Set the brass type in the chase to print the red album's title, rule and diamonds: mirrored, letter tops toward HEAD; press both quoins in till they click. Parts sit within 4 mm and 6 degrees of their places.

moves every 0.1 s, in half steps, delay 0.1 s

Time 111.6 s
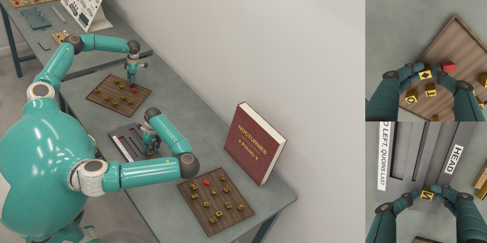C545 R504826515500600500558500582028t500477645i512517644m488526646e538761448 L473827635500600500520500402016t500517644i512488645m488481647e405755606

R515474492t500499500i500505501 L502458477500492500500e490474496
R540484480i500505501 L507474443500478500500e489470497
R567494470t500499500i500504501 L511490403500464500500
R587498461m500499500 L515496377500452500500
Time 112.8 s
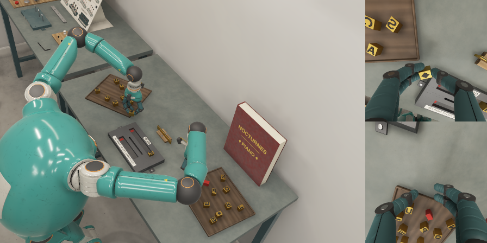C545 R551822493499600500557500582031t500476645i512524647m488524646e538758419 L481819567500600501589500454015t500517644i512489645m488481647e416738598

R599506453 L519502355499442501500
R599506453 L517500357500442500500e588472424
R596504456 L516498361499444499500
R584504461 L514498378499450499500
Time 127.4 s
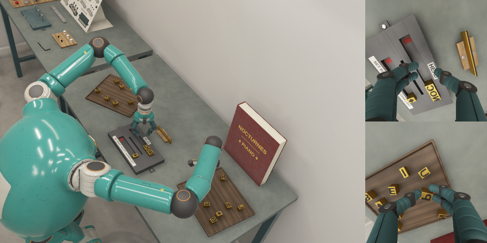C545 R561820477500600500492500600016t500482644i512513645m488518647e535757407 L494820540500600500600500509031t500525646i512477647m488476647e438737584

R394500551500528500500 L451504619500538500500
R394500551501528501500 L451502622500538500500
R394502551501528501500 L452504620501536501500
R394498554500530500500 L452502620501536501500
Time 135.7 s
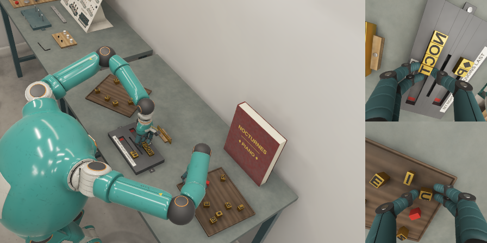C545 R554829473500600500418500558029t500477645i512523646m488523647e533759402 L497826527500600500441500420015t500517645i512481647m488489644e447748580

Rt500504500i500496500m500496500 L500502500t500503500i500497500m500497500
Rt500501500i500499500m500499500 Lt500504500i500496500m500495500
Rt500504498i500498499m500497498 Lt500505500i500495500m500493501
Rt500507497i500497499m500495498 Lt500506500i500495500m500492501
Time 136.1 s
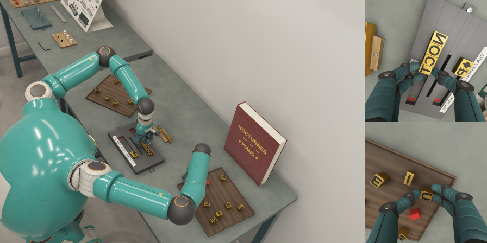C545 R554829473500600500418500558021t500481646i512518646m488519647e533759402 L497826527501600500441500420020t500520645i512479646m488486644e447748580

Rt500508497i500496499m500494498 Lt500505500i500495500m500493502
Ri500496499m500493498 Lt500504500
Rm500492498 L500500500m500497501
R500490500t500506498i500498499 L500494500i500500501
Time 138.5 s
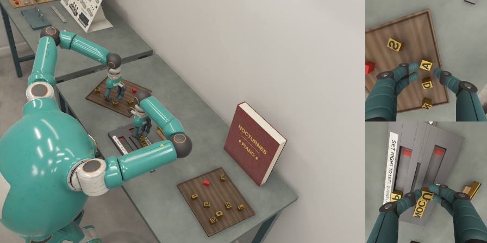C545 R492820532500600499557500582015t500483645i512513645m488519647e531758469 L455823595501600500431500427030t500524645i512477646m488477647e382747605

hold
hold
R503510497
R503518494
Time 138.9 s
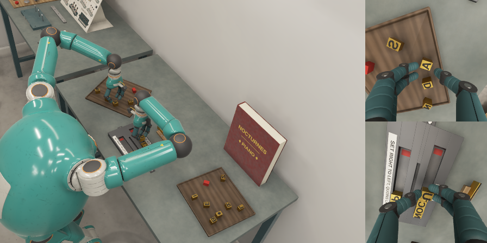C545 R492820532500600500557500582015t500483645i512513645m488519647e531758469 L455823595500600500431500427030t500524645i512477646m488477647e382747605

R501520496t500506499m500490497
R500518500
R501516499
R504512496
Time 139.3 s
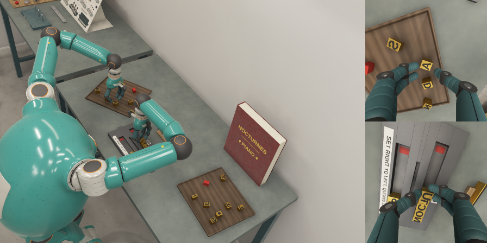C545 R492824532500600500557500582016t500483645i512513645m488519647e532761468 L455823595500600500431500427030t500524645i512477646m488477647e382747605

R504508496t500507498i500498500m500489497
R501506496
hold
R501502499
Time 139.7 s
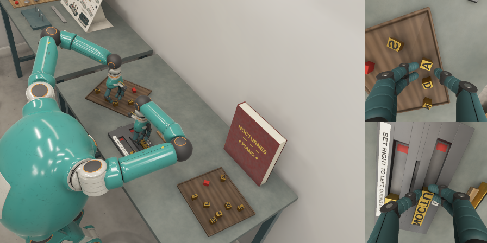C545 R493827531500600500557500582015t500484645i512512645m488519647e532762468 L455823595500600500431500427030t500524645i512477646m488477647e382747605

hold
Rt500504498i500501500m500491497
R500500500i500502500
Rt500503499
Rt500504499
L500500500
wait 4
R500500500
Rt500502499m500496499
Rt500499500m500501500
Rt500498500i500502500m500502500
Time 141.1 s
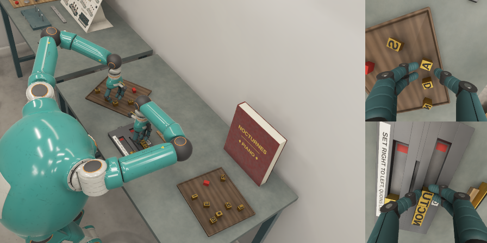C545 R493826531500600500557500582016t500483646i512513645m488519647e532762468 L455823595500600500431500427030t500524645i512477646m488477647e382747606

Rt500497500i500503500m500503500
Rt500496500i500505500m500504500
Rt500494500i500507501m500505500
Ri500507501
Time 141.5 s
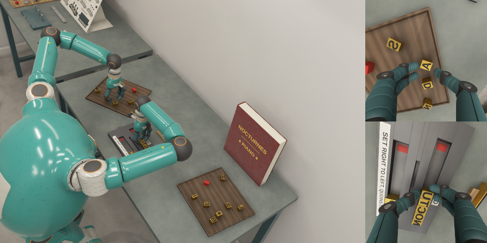C545 R493826531500600500557500582021t500480646i512515645m488522647e532762468 L455823595500600500431500427030t500524645i512477646m488477647e382747606

Rm500502500
Rt500499500i500504501
hold
R500494500
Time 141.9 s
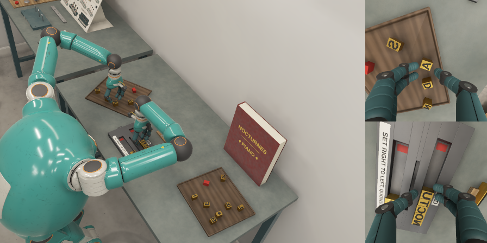C545 R493826531500600500557500582031t500475646i512522646m488525647e532762468 L455823595500600500431500427030t500524645i512477646m488477647e382747606

R501484499
R505476494m500498500
R510474490
R529482469500502500500
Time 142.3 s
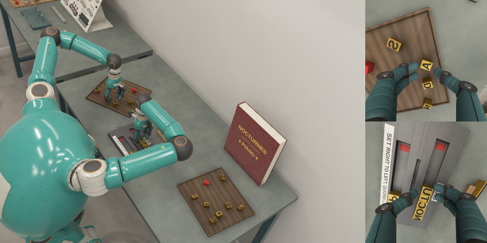C545 R494823530500600500557500582031t500475646i512523646m488525647e532760467 L455823595500600500431500427030t500524645i512477646m488477647e382747606

R555492439500504500500
R578500414499506501500
R589502400499508501500e525492375
R595502394500508500500
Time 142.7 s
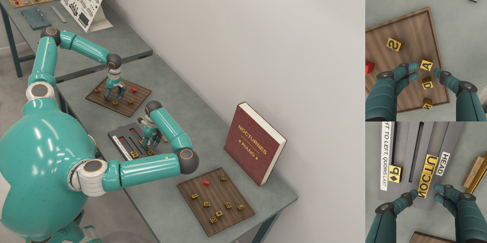C545 R510821513500600500561500579031t500475646i512523646m488523647e539758444 L455823595500600500431500427030t500524645i512477646m488477647e382748606

R596502393500508500500
R595504394500508500500
R598504394499508499500
R598504394497508500500e472486393
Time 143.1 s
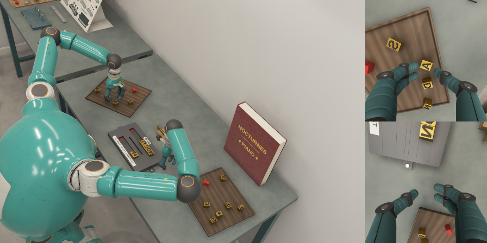C545 R528822492500600501565500576031t500475646i512523646m488523647e538758421 L455823595500600500431500427030t500524645i512477646m488477647e382747605

R595504394499508501500e465482403
R586506403500506500500e465488420
R576506417499506499500e470490439
R554506441499504499500
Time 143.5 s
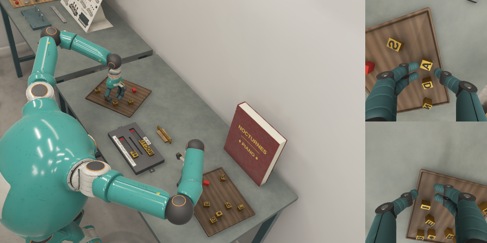C545 R548823470499600500569500572031t500475646i512523646m488523647e531755399 L455823595500600500431500427030t500524645i512477646m488477647e382747605

R532500467
R514504485
hold
R500502500
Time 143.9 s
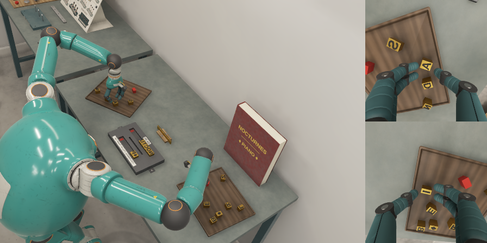C545 R555824463500600500570500571031t500475646i512523646m488523647e528754394 L455823595500600500431500427030t500524645i512477646m488477647e382747606

R500502500
hold
hold
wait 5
R500504500500502500500
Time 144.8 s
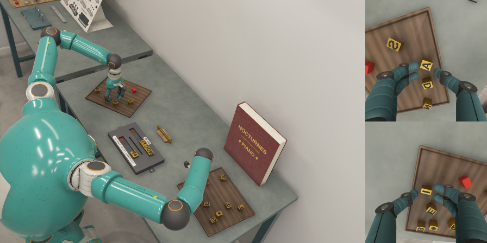C545 R555824463500600500570500571031t500475646i512523646m488523647e528754394 L455823595500600500431500427030t500524645i512477646m488477647e382747605

R500508500
R499514499
R499516499
R500514500
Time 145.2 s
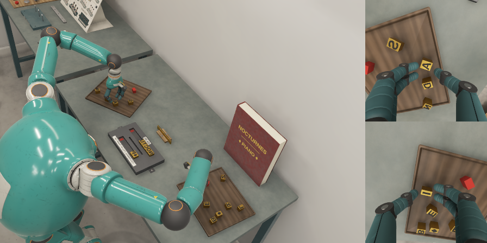C545 R554826463500600500571500571031t500475646i512523646m488523647e528754394 L455823595500600500431500427030t500524645i512477646m488477647e382747605

R501512501
R500508500
R500504500
R500502500
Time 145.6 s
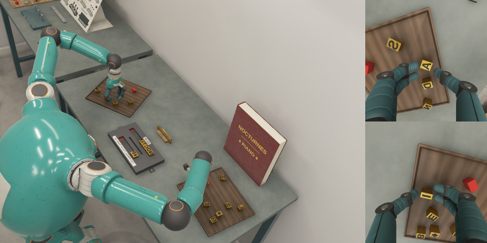C545 R554828463500600500571500571031t500475646i512523646m488523647e528755394 L455823595500600500431500427030t500524645i512477646m488477647e382747605

hold
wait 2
Rt500505500i500496501m500494500
hold
Rt500505500i500495500
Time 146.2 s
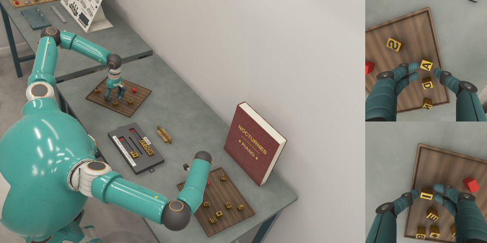C545 R554829463500600500571500571027t500477646i512522647m488521647e529755394 L455823595500600500431500427030t500524645i512477646m488477647e382747605

Rt500501500i500498500m500499500
Rt500504499i500496499m500496499
Rt500507497i500495498m500494498
Rt500509497i500494498m500492498
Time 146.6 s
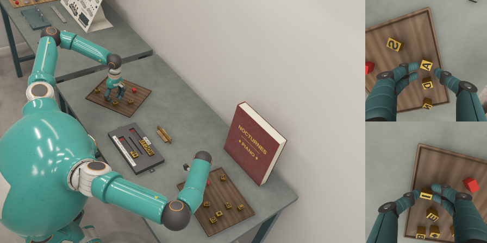C545 R554829463500600500571500571020t500480646i512518647m488518647e529755394 L455823595500600500431500427030t500524645i512477646m488477647e382747606

Rm500493497
R500492500i500496499m500491497
R500476500
R497464503m500490497
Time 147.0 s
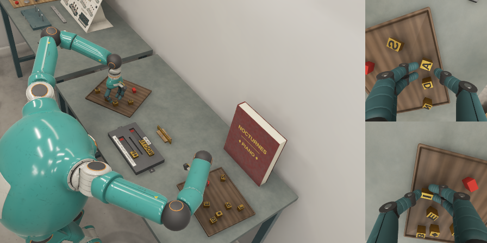C545 R554827463500600500571500571015t500483645i512512645m488519647e528755394 L455823595500600500431500427030t500524645i512477646m488477647e382747606

R490460507
R468470522500498500500
R438486546500496500500
R413498566500494500500e521500542
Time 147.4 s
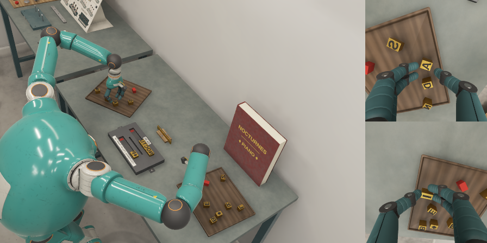C545 R549820466500600500570500571015t500483645i512511645m488519647e528753395 L455823595500600500431500427030t500524645i512477646m488477647e382747605

R396500581500492500500
R388498587500492500500
R386500585500492503500
R386500585501492501500e529508610
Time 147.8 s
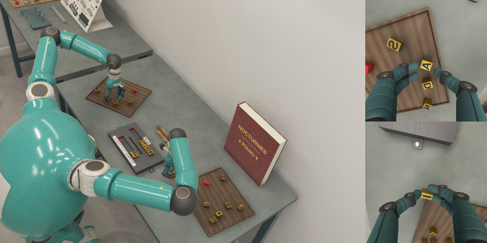C545 R526820484500600500566500575015t500483645i512511645m488519647e534755408 L455823595500600500431500427030t500524645i512477646m488477647e382747605

R386500585500494500500e522502622
R386500585500494500500
R388500584501492501500
R395498579501492501500
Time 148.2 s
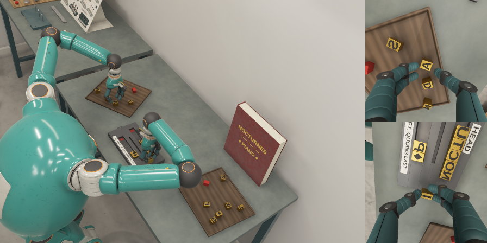C545 R501820503500600499561500579015t500483645i512511645m488519647e539756435 L455823595500600500431500427030t500524645i512477646m488477647e382748606

R409500568
R431502550501496501500
R460500528
R483500512
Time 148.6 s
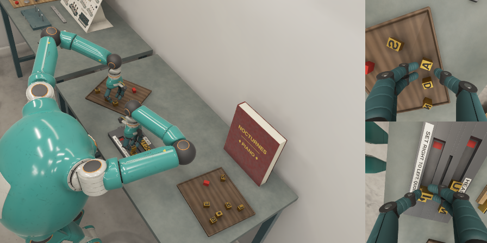C545 R483820516500600500558500582015t500483645i512511645m488519647e535758461 L455823595500600500431500427030t500524645i512477646m488477647e382748606

R496502504
R499504501
R500502500
hold
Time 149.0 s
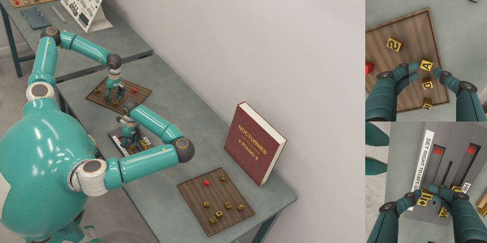C545 R481821517500600500558500581015t500483645i512511645m488519647e534758463 L455823595500600500431500427030t500524645i512477646m488477647e382748606

hold
R500506500e499496501 L501506501500498500500
R499514499500502500500 L500510503
R499518499 L499514501
R501518499 L500514500
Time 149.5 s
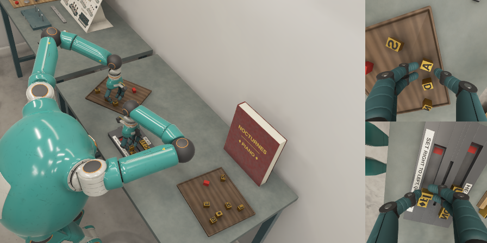C545 R481822517500600500558500581015t500483645i512511645m488519647e534758463 L455824596500600500432500427030t500524645i512477646m488477647e383748606

R503514497m500489496 L501514499
R503510497 L500514500
R501508496 L500510500
R501508496
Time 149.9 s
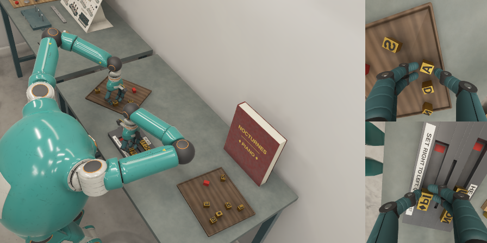C545 R482825516500600500559500581015t500483645i512511645m488518647e534760463 L455827596500600500432500427030t500524645i512477646m488477647e383749606

L500502500
hold
L500500500
hold
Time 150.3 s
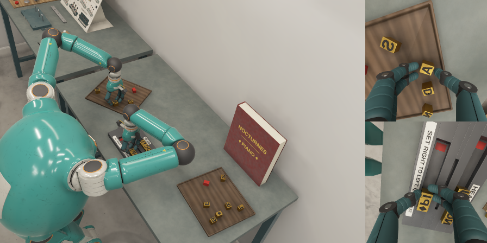C545 R482826516500600500559500581015t500483645i512511645m488518647e534761463 L455828596500600500432500427030t500524645i512477646m488477647e383749606

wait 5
Rt500503499m500494498 L500500497t500496500i500504500m500505500
Rt500499500m500499500
Rt500498500i500502500m500501500 Lt500496500i500504500m500505500
Rt500497500i500503500m500503500 Lt500496500i500504500m500505500
Rt500496500i500505500m500504500 Lt500499500i500501500m500501500
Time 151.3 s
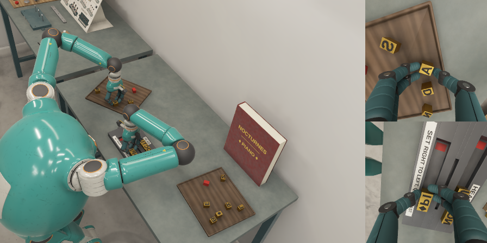C545 R482826516500600500559500581017t500481645i512511645m488520647e534761463 L455828595500600500432500427023t500521645i512480646m488481647e383749606

Rt500496500i500508501m500504500 Lt500496499i500503499m500503499
Ri500508501 Lt500493497i500505498m500504498
Ri500507502m500501500 Lt500492497i500506498m500505498
Rt500498500 Li500507498m500505498
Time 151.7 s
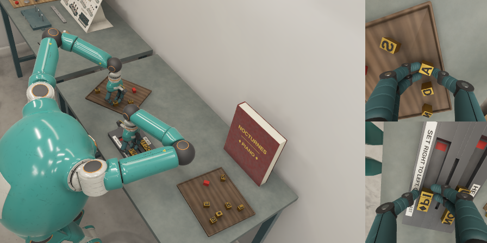C545 R482826516500600500559500581027t500477645i512518645m488524647e534761463 L455828595500600500432500427019t500519645i512482646m488484646e383749606

Ri500503501 Lm500503499
R500494500 L500490500
R500484500 L500474500i500508498
R504474498 L501462499
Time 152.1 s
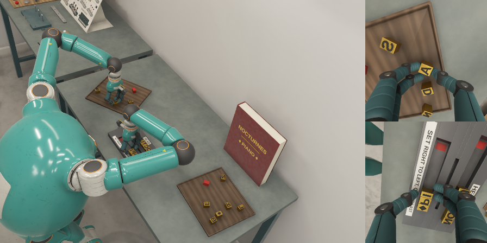C545 R482826516500600500559500581031t500475645i512523647m488524647e534761463 L455827595500600500432500427015t500517644i512481646m488489644e383749606

R513472498500498500500 L503460491
R538480492500492500500 L509468473500498500500
R576492481499482499500 L518486446499496501500
R608498470500474500500 L528496421499496501500e548488499
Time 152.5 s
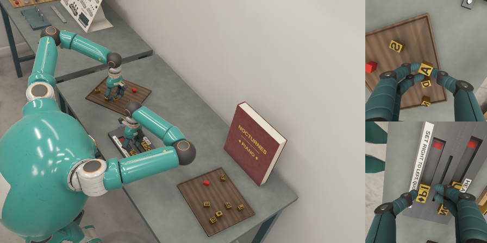C545 R486821515500600500556500583031t500475645i512523647m488524647e535758459 L456820593500600500432500426015t500517644i512481647m488489644e383747605

R629500465500468500500 L534498409500496500500e562484495
R636502464500466500500 L535498401500496500500
R639504464499466501500 L534500400500496500500
R642502464499466499500e499498431 L534500400499496499500
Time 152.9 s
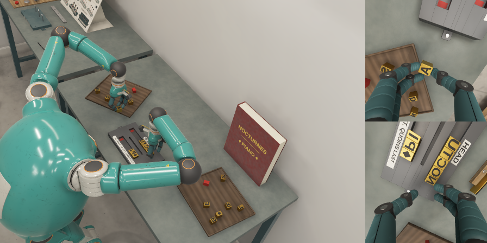C545 R513821508499600500537500593031t500475645i512523647m488524647e539759438 L462819573500600500435500424015t500517644i512481647m488489644e396745605

R639502464500466497500 L534500400499496499500
R639504464500464500500 L534498400500496500500
R638506465500464500500 L534500400500494500500e592488461
R638504465500466497500 L535500401
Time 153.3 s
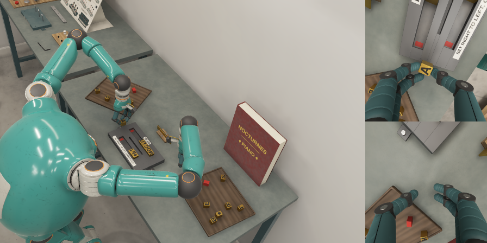C545 R544821500499600500512500599031t500475645i512523647m488524647e539760426 L470819551500600500437500422015t500517644i512481647m488489644e416743600

R638506465500466497500 L534500403499496499500
R629506468501468499500e503506520 L531498409499496499500
R611506473499470499500 L526500420500496500500
R580502482500478497500 L520500441500496500500t500495499i500509497
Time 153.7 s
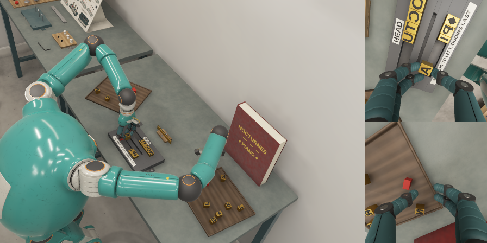C545 R574823492499600500487500599031t500475645i512523647m488524647e539762426 L477819529500600500440500420015t500517644i512481647m488489644e435742588

R546502492500488497500 L512500467
R521502498500494497500 L505500486
R506502503 L501502496
R501502501
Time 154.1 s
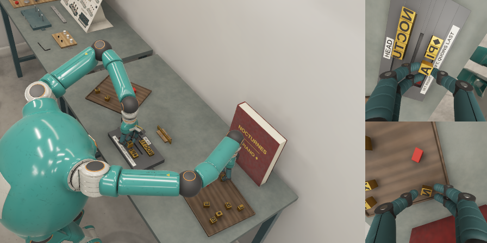C545 R587824489500600500476500597031t500475645i512523647m488524647e540764431 L480819520500600500441500419015t500517645i512481647m488489644e442742582

hold
hold
hold
R501504501500498500500 L499508499e500498500
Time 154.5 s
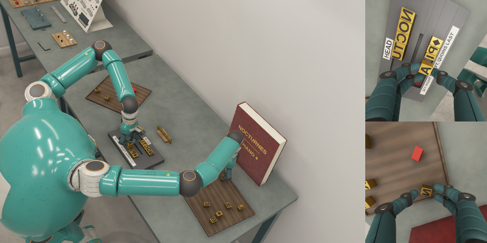C545 R587824489500600500476500597031t500475645i512523647m488524647e540764431 L480820520500600500441500419015t500517645i512481647m488489644e443742582

R501510501 L497516497e504500496
R501514501 L499518499
R500516500 L500518500
R500516500 L501516499
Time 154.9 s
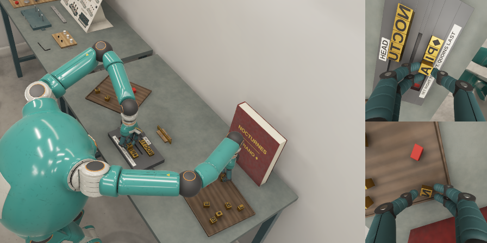C545 R587826489500600500475500597031t500475645i512523647m488524647e540765431 L480823520500600500441500419015t500517645i512481647m488489644e443743582

R499514501 L503512494
R499510501 L504508496
L501506499
R500502500 L500504500
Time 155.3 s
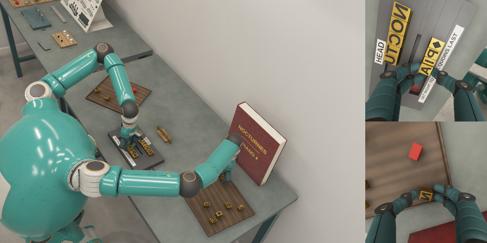C545 R587829489500600500475500597031t500475645i512523647m488524647e540766431 L480826519500600500441500419015t500517645i512481647m488489644e445744581

hold
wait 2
Rt500504500i500495500m500494499 Lt500497499i500505498
Lt500501500i500501500
Ri500495500m500494500 Lt500502500i500498500m500498500
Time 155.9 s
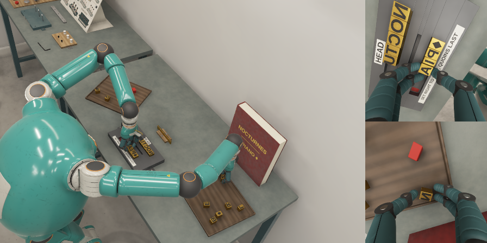C545 R587829489500600500475500597030t500476645i512523647m488523647e540766431 L480826519500600500441500419015t500517645i512481646m488489644e445745581

Rt500504500i500495500m500495500 Lt500503500i500497500m500497500
Rt500504500m500497500 Lt500504500i500496500m500495500
Rt500499500i500499500m500499500 Li500496500
Rt500502499i500498499m500497499 Lt500503500i500496500m500497500
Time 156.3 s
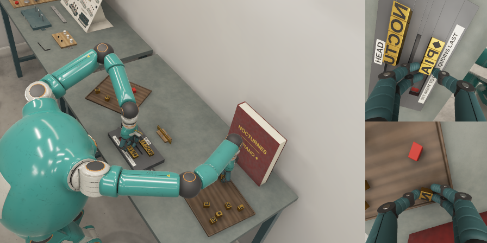C545 R587829489500600500475500597020t500480645i512517647m488518647e540766431 L480826519500600500441500419021t500520645i512479646m488486644e445745581

Rt500505498i500496498m500494498 Lt500503500i500496500
Rt500508497i500495498m500493497
hold
R500490500t500507498i500497499m500492498 L500494500
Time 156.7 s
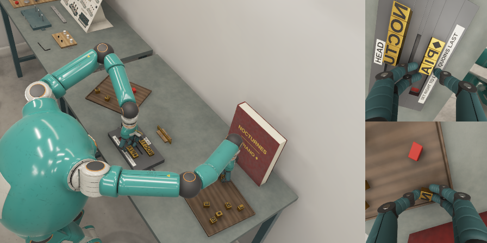C545 R587829489500600500475500597017t500481645i512513645m488517647e540766431 L480826519500600500441500419027t500524645i512475646m488484644e445745581

R500474500 L500484500
R496460502 L499474504i500501500m500496501
R489458503500502500500m500490497 L497472511500498500500i500502501m500495502
R465468511500508500500i500499500 L491480538500490500500m500494502
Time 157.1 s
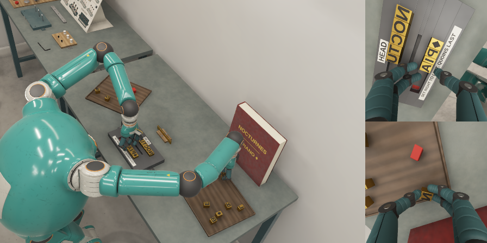C545 R587824489500600500475500597015t500482644i512511644m488518647e540764431 L480823520500600500441500419029t500524645i512475646m488483644e444743581

R430486522500516500500 L482492574499482501500i500501500
R400496532500522500500e496484475 L475498608499476501500e417496565
R384498539500526500500 L470500628500470500500
R374498540499528501500 L467502637500468500500
